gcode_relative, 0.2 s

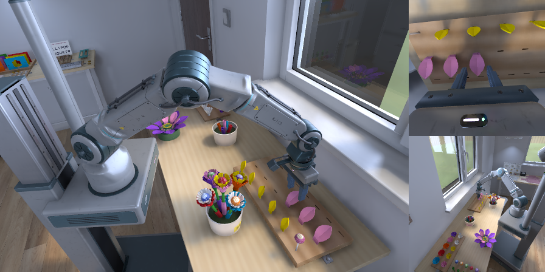R 654 -59 65, 4 1 -100, -33 95 0, 45. Base. Camera 410 -601 704, -4 81 -59, 100 -1 -9

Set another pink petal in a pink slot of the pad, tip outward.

G91 G1 X-0.3 Y0.0 Z-2.1
